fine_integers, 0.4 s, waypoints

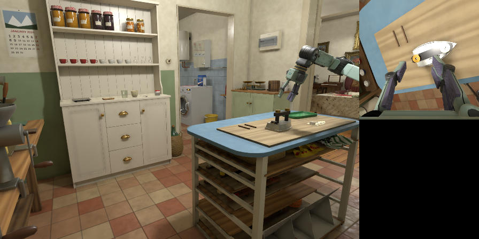R 716 58 989, 37 2 -93, -75 -59 -31, 56. Base. Camera 672 1367 1129, 48 -85 -22, -87 -48 -3
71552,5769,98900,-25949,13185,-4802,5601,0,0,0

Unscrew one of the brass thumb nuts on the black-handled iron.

73730,6875,96727,-22116,21081,-1316,4559,0,-5,-1
